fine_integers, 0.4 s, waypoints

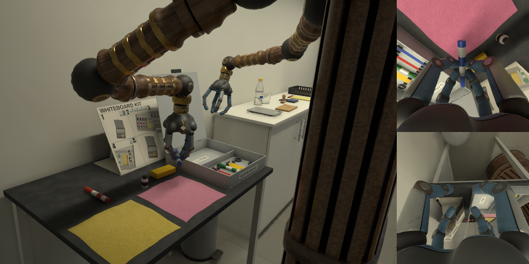R 693 -592 184, 2 41 -91, -68 68 29, 69, tips 0 -44 179, 45 0 179, 0 44 179, -44 0 178. L 508 -58 113, 4 0 -100, 0 100 0, 22, tips 0 20 178, 21 -3 179, 2 -22 178, -18 3 177. Base. Camera -204 799 560, 56 -78 -30, -80 -60 6
69334,-59187,18424,-10598,27211,5696,6900,0,-4434,17918,4468,16,17888,33,4426,17868,-4436,23,17849,50768,-5751,11260,-24,31012,16,2231,0,1981,17835,2111,-273,17910,158,-2210,17839,-1797,264,17710,0,0,0

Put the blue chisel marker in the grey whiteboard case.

69341,-59193,18401,-10596,27210,5699,6898,0,-4444,17917,4428,36,17888,41,4438,17862,-4448,24,17844,43367,-14498,11138,-6859,30022,-276,761,0,1228,17490,730,617,17148,-342,-1710,17639,-1063,-142,17340,-1,3,1
